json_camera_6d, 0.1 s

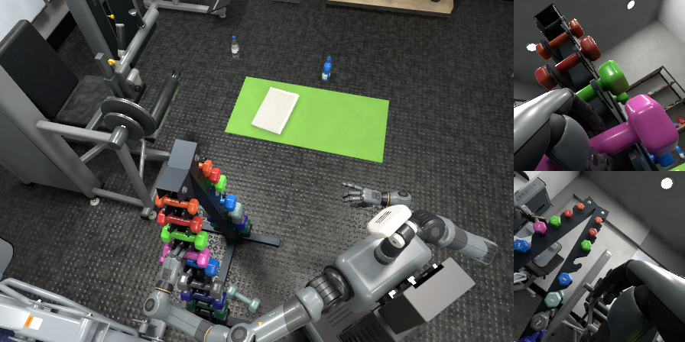R 418 140 1618, -74 23 63, -65 -47 -60, 52, tips 17 12 123, 27 81 125, 6 81 124, -22 144 97. L -274 316 1385, 31 -38 87, -5 91 41, 22, tips 14 -22 124, 25 -60 124, 6 -61 123, -14 -43 56. Base. Camera 2234, -4 -51 -86
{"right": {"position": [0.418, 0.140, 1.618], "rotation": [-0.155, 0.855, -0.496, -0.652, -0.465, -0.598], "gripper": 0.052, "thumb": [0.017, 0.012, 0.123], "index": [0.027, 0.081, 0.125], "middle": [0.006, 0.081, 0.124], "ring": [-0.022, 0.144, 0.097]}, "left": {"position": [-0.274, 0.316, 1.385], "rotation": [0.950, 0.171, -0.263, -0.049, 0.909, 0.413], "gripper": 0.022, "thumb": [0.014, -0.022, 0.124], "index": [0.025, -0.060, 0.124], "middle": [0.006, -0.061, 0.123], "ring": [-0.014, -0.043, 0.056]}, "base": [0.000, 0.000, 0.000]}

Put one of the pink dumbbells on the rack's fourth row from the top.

{"right": {"position": [0.419, 0.140, 1.618], "rotation": [-0.155, 0.855, -0.496, -0.650, -0.466, -0.600], "gripper": 0.052, "thumb": [0.017, 0.012, 0.123], "index": [0.027, 0.081, 0.125], "middle": [0.006, 0.080, 0.124], "ring": [-0.022, 0.144, 0.097]}, "left": {"position": [-0.269, 0.306, 1.396], "rotation": [0.950, 0.172, -0.262, -0.050, 0.909, 0.414], "gripper": 0.007, "thumb": [0.020, -0.055, 0.113], "index": [0.024, -0.050, 0.120], "middle": [0.006, -0.052, 0.119], "ring": [-0.013, -0.043, 0.056]}, "base": [0.000, 0.000, 0.000]}
